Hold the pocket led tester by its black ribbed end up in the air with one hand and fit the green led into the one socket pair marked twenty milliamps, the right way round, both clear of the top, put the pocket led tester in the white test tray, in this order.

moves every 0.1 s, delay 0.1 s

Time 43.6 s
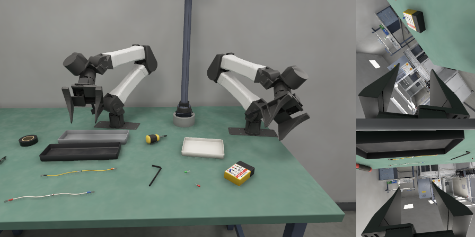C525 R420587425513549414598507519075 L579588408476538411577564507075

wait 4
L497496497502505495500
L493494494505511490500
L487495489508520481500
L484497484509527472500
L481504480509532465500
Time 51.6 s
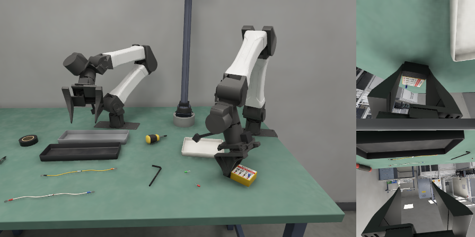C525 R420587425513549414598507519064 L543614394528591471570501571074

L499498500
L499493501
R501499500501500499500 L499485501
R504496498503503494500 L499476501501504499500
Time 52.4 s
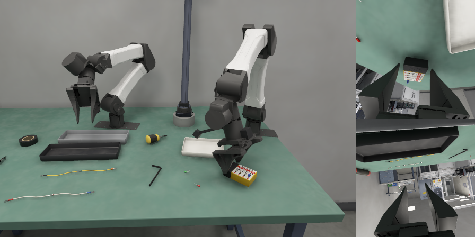C525 R423585423517553417598494517044 L543607394528591470576498565075

R521486472524529462500 L499477502512568487500
R523489469527533462500 L499483502512573485500
R526492466528535462500 L498487502511575484500
R529492462528538465500 L497488498508576485500
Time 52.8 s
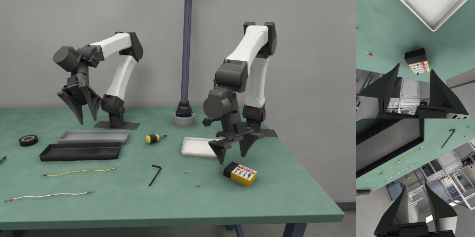C525 R431581414522563426592461494044 L544602395521592467598483514075

R531494458528540467500 L496488495506577485500
R532498455528541470500 L496488494504578485500
R531503453527541473500 L497490496502578483500
R530508455525541477500 L498493497501577482500
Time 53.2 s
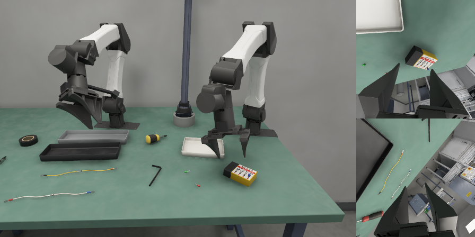C525 R441580401523574437570442458044 L543600395511592463582471450075

R530511458523540480500 L497494496499577481500
R532512460521539483500 L496495494497576481500
R534512460520539485500 L495495493496576481500
R536514459518538487500 L493497493497576480500
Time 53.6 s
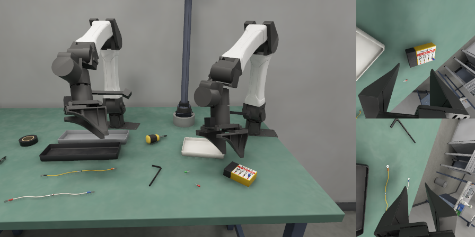C525 R451583389520582447541444428044 L544600396501592461527462412075

R537517460517538489500 L492500493499575479500
R534519465515535491500 L491504494504568480500
R529519471513532493500 L492508496510557482500
R519516478510527496500 L493509498512542486500
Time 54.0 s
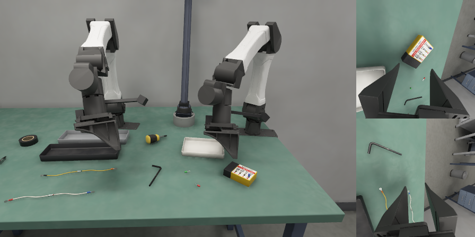C525 R464587378516588455513453413044 L544600394494593463463464414075

R511512483507521497500 L496512502513528489500
R504508489504515499500 L498510502511517492500
R500505493
hold
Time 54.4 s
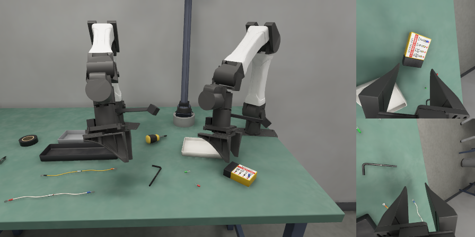C525 R468591374511590458496458409044 L543603395496596474438477425075

hold
hold
hold
hold
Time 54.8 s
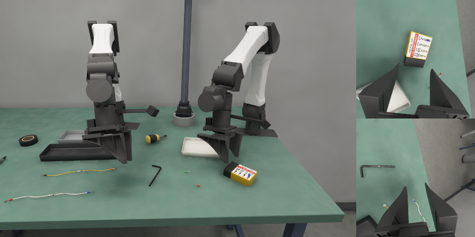C525 R468591373510590458493458409044 L543603395496597475436479426075

L498502498504502498500
L497505497507502496500
L497511497512504493500
L497517497516505491500
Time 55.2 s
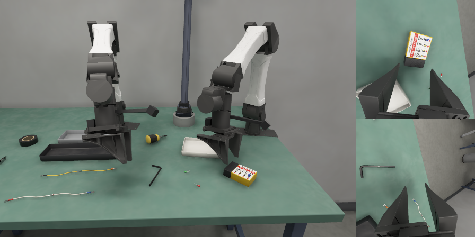C525 R468591373510590458492458409044 L542604394499598479434483426075

L499522499517505491500
L501525502516505492500
L504525505512504494500
L505523507509503496500
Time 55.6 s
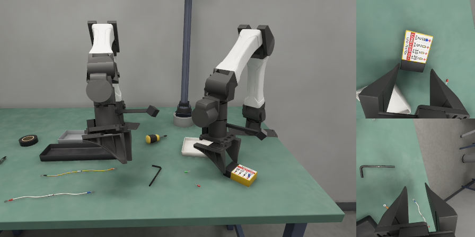C525 R468591373510590458492458409044 L542611394507599492431499428075

L503517505
hold
L502509503503501499500
hold
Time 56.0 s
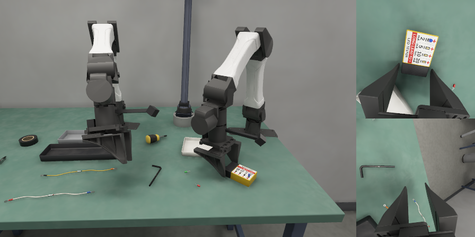C525 R468591373510590458492458409044 L542613394508600495430502428075

hold
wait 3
L501503501501500500460
L499500500500500500460
L499499499500500500460
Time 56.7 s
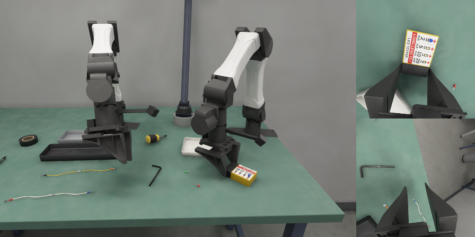C525 R468591373510590458492458409044 L542613394508600495430502428055

L499499499500500500490
L499499499500500500490
L499499499500500500490
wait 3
R511507499503500502500 L500490500497500502500
R522511501505498503500 L501479501493500504500
R540514507508495503500 L503462505488500507500
R554516515509492504500 L507446507482499510500
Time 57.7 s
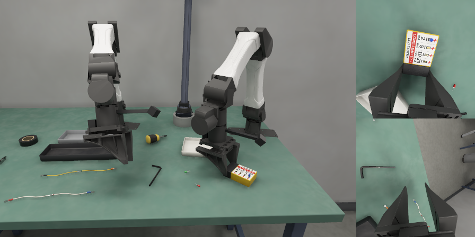C525 R471591373510591459494459409044 L542612394507600494430500429055

R560516524510491505500 L518443503480494510500
R560515531510490505500 L534451496482488507500
R558516535510490506500 L552468488487481503500
R555518537511491508500 L566484483493476500500
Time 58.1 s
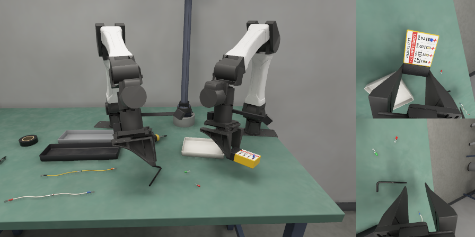C525 R490595379512594467507466406044 L545596395495597476434479428055

R551524538513491511500 L572494483496473498500
R545531538516492514500 L569497486498474498500
R531538534519494518500 L561497491498476498500
R514542529521497520500 L554496496498479499500
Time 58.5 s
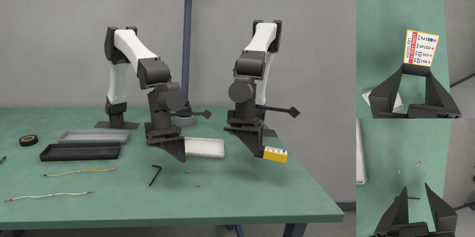C525 R508599389509597478520476405044 L566594389502596473456477413055

R500539522519500520500 L542496499498484499500
R490531517516501517500 L530497501498489499500
R486520513511502513500 L518497503
hold
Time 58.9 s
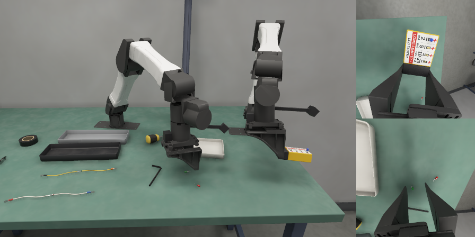C525 R512610394496600494525495403044 L578594388506596473470476408055

L506497502
hold
hold
hold
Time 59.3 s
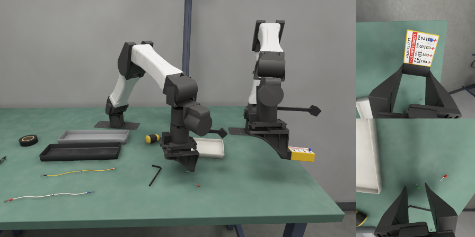C525 R510611396491600498525500403044 L578594388507596473471476407055

hold
hold
R498503499499503499485
R496503500499505497500
R496503500499506497500
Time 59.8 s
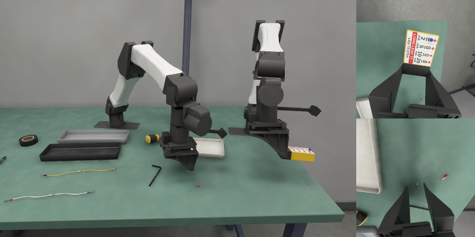C525 R510612396491600498524500403029 L578594388507596473471476407055

hold
hold
hold
R502490497
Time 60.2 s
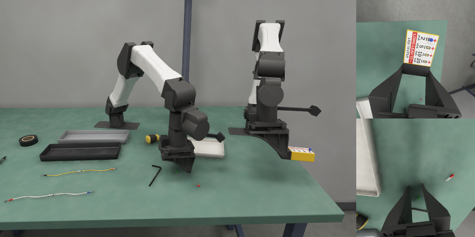C525 R509614397491600499521501402029 L578594388507596473471476407055

hold
hold
hold
hold
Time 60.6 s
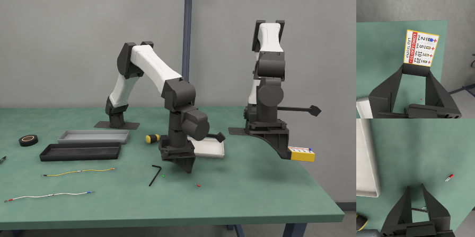C525 R509614397491600499521501402029 L578594388507596473471476407055

hold
R507492498500501498500
R512496498501500500500
R510502498502500501500
R506512499
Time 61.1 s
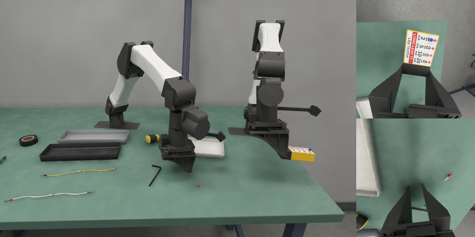C525 R511611395492600498521499402029 L578594388507596473471476407055

R499520504
R497520507505501503500
hold
hold
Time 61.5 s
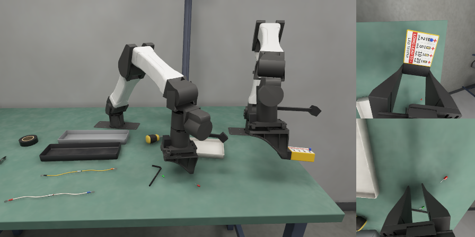C525 R511614396491600499521501402029 L578594388507596473471476407055

R499511504
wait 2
R503492499500501499500
R505476495498501497500
R506474494
R507479495
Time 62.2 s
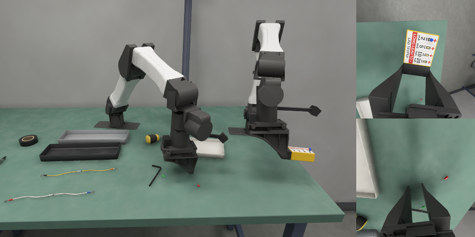C525 R511611395492600498521500402029 L578594388507596473471476407055

R508495499500500499500
R508510503503500502500
R508513503504500502500
R507514502
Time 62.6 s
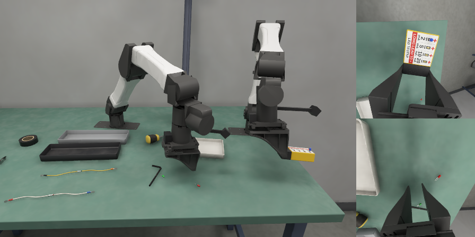C525 R513609393493600497521499402029 L578594388507596473471476407055

hold
hold
hold
hold
hold
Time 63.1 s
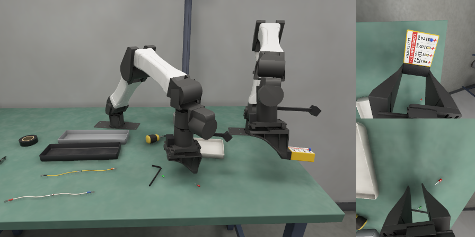C525 R513611394492600499521500402029 L578594388507596474471476407055

R501488499500495498500
R499473496498489496500
R496470498497478494500
R494472503496468494500
R491475505496461494500
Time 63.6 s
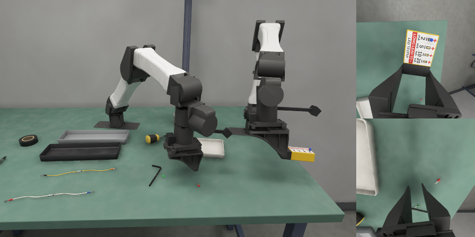C525 R513608393494600497533499406029 L578594388507596474471476407055

R490477505495456494500
R489482504494453494500
R488486502493452495500
R486489501492451496500
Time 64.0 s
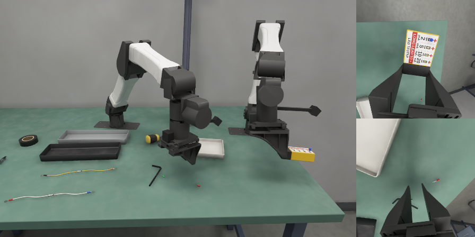C525 R509605395499600493565495425029 L578594388507596474471476407055

R486489498491451496500
R485489496490451496500
R483489495489451497500
R482489493488451498500
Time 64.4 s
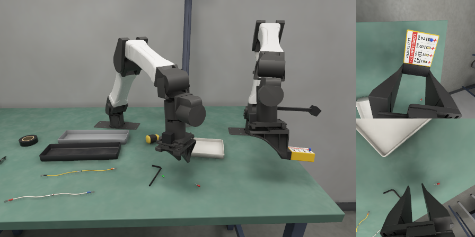C525 R504604395504599488590491458029 L578594388507596474471476407055

R482490492488451499500
R482491489488451499500
R482495487489451500500
R480505486492451503500
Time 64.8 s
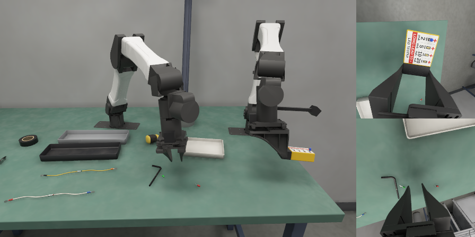C525 R499604394509598483600491499029 L578594388507596474471476407055

R478515485495452505500
R481515485497455506500
R484516486500460506500
R487519490504469507500
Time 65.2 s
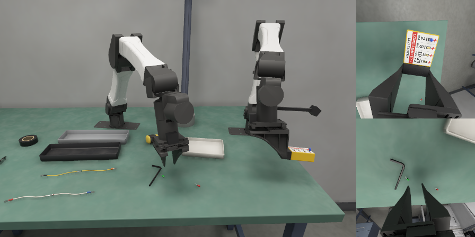C525 R493606390510598482593497537029 L578594388507596474471477407055

R492519493506477506500
R494514497
R496509501505491503500
hold
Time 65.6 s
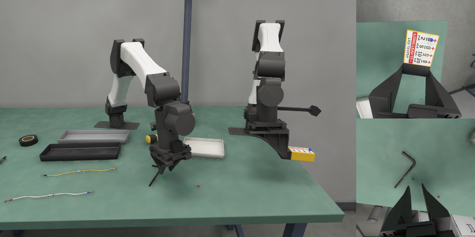C525 R491610388508599487585500553029 L578594388507596474471477407055

hold
hold
hold
hold
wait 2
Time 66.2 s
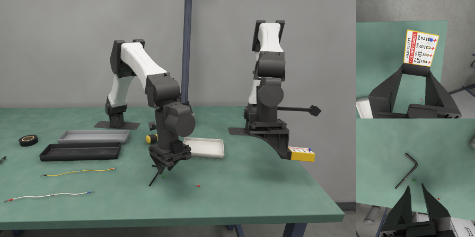C525 R491610389508599488584500555029 L578594388507596474471477407055

hold
R500507500507497505488
R501509498512494510500
R508514487512493511500
R510519482510493510500
R504518491509494508500
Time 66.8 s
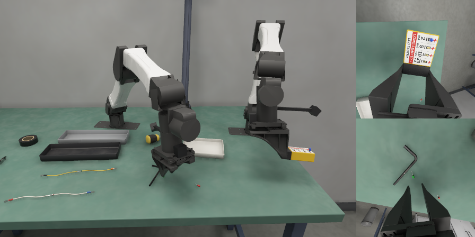C525 R495611383505600492582501557029 L578594388507596474471477407055

R497512502
hold
hold
hold
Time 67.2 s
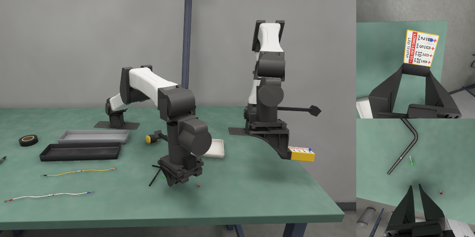C525 R496614381501600497580501560017 L578594388507596474471477407055

hold
hold
hold
hold
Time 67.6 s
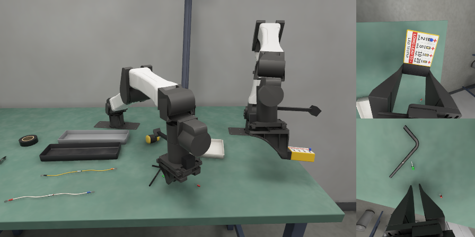C525 R495612381501600497580501560017 L579594388507596474471477407055

hold
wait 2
R487501515500499501500
R477495526498500500500
R475490527497500499500
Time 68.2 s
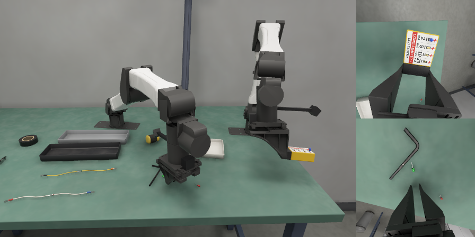C525 R495613382501600497580501560017 L579594388507596474471477407055

hold
hold
R505496486
hold
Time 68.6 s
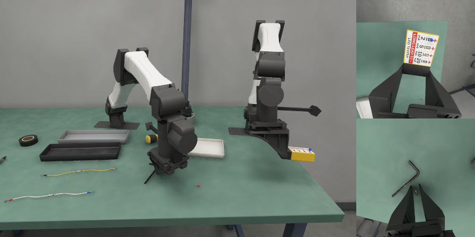C525 R488612391499600500580501560017 L579594388507596474471477407055

hold
hold
hold
hold
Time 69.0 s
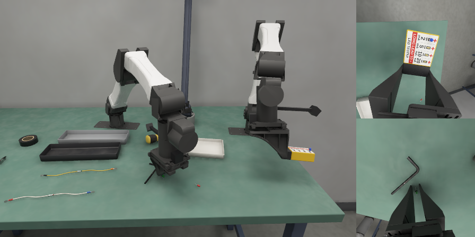C525 R488614391499600500580501560017 L579594388507596474471477407055

hold
hold
hold
R503494490498499500500
R503499488500499501500
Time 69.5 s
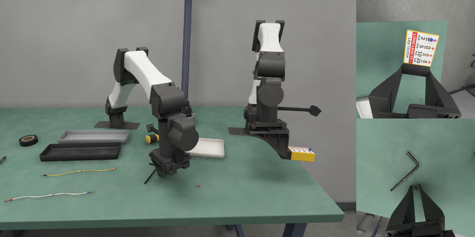C525 R489613390500600499580501560017 L579594388507596474471477407055

R502501489
hold
R494512503505500504500
hold
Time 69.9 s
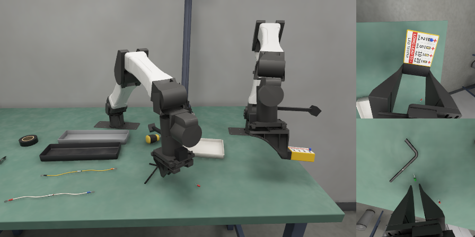C525 R491612387501600497580501560017 L579594388507596474471477407055

hold
hold
hold
hold
hold
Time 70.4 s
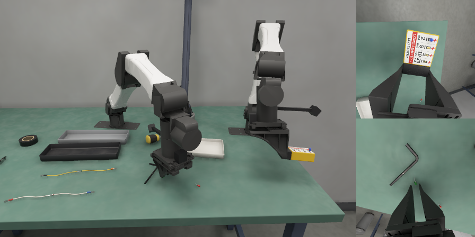C525 R490612388500600499580501560017 L579594388507596474471477407055

R497500498499500500500
R497496498497499499500
R497495498
R497497499
R497502499498500500500
R497509500499500500500
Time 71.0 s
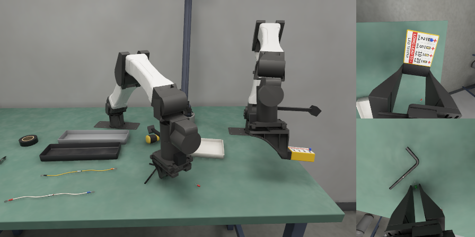C525 R489614389499600500580501561017 L579594388507596474471477407055

R497511500
R497511500500500501500
hold
hold
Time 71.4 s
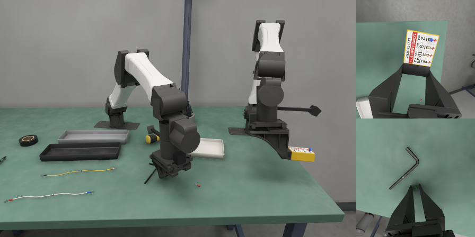C525 R489614389500600499580501560017 L579594388507596474471477407055

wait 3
R497507498
R498504496
R498503496
R499504496500499501500
R498509497
R497516498
R497517498
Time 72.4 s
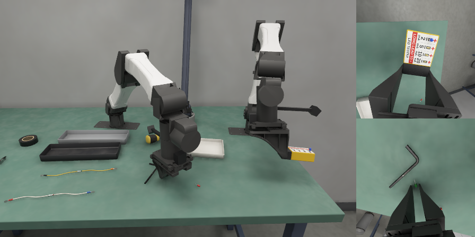C525 R490614388500600498579501561017 L579594388507596474471477407055

R496517499502500502500
R496516500502500502500
hold
hold
R498507500501500501500
R500500500500500500500
R500499500
hold
R500499499
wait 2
R500499499500500500497
R500499499500500500496
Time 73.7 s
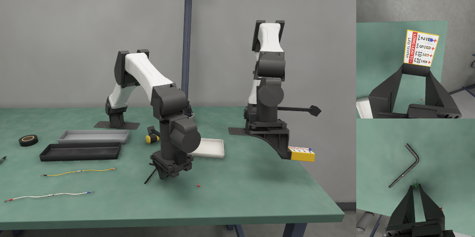C525 R490614388501600498579501561014 L579594388507596474471477407055

hold
R500499499500500500497
hold
R500499499500500500497
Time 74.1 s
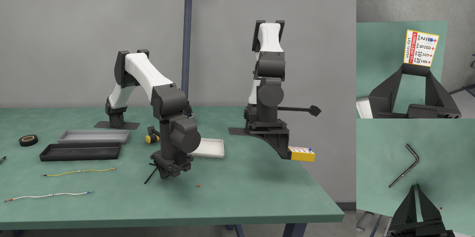C525 R490614388501600498579501561010 L579594388507596474471477407055

hold
R499499499500500500497
hold
hold
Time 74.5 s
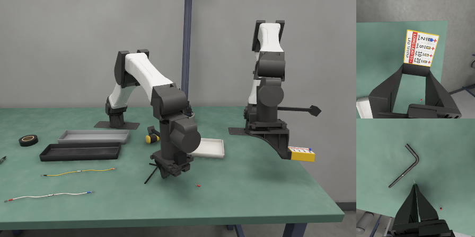C525 R490614388501600498579501561003 L579594388507596474471477407055

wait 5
R500493500498500499500 L501485502494499499500
R502484500495499497500 L495474505489501500500
R507465503489495491500 L480464513485505503500
R514444505483489484500 L464461523483510505500
R527427503478481477500 L448473531488515506500
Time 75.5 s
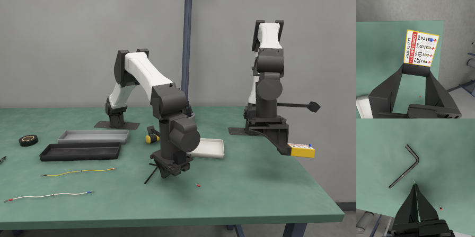C525 R489613390502600496579501561003 L575587389503593464469467411055

R542419498475473472500 L440490536493518505500
R553425495475466471500 L438501537494521500500
R556438497478461473500 L438504536491523495500
R555449504481457477500 L438499535483525492500
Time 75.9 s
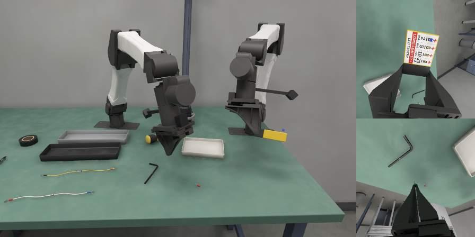C525 R498590390527593477564500577003 L555583400488590458450458424055

R552455511483453480500 L439490531474525493500
R549454521483450481500 L444485528469524496500
R547450529482448481500 L454482525468520499500
R543445536482447481500 L468481517471514501500
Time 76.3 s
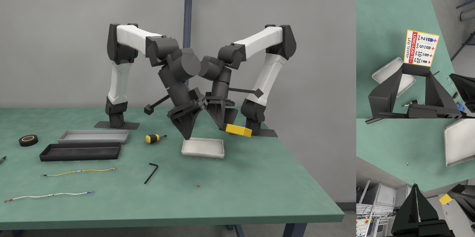C525 R511580393551584481530504595003 L535584414479584449426453453055

R540443541482446480500 L480481509476508503500
R537445546482446480500 L491483501482502504500
R534446550483447480500 L497486497
R528448553485450481500 L500488495491498504500
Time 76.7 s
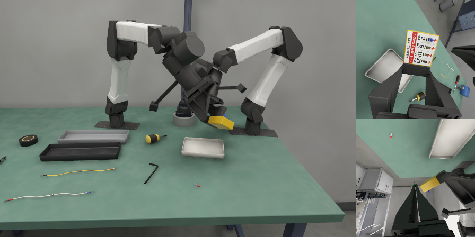C525 R522569402568573497486517598003 L528582419472573438421446472055

R523451553487455482500
R516457545490464484500
R509466536493473487500
R504474526495482490500
